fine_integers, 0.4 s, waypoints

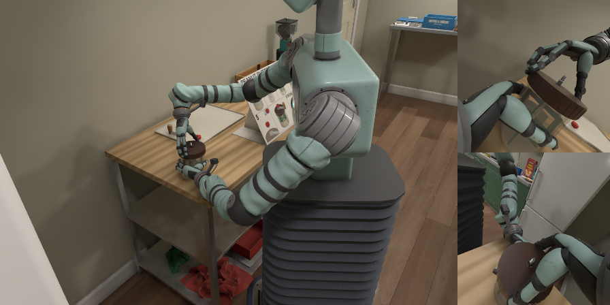R 430 -200 119, -32 10 -94, 28 96 0, 81, tips 13 -16 101, 19 92 103, 4 91 105. L 425 -198 59, 0 -99 -14, -100 0 0, 81, tips 13 8 104, 18 -92 102, 3 -92 103. Base. Camera 185 883 779, 8 -84 -53, -100 -7 -4
43040,-19967,11857,-3897,-27753,-736,8060,1344,-1589,10059,1901,9155,10320,446,9113,10512,42542,-19834,5867,13063,-13139,11383,8060,1251,830,10373,1753,-9235,10183,329,-9178,10322,0,0,0

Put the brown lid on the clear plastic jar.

43055,-20166,11457,-16574,-23176,-2905,8060,916,-92,10361,1749,8015,10593,406,8047,10615,42587,-19864,5933,13066,-13141,11423,7260,1348,-1275,10675,1696,-7673,10648,347,-8386,10426,-6,-8,-6
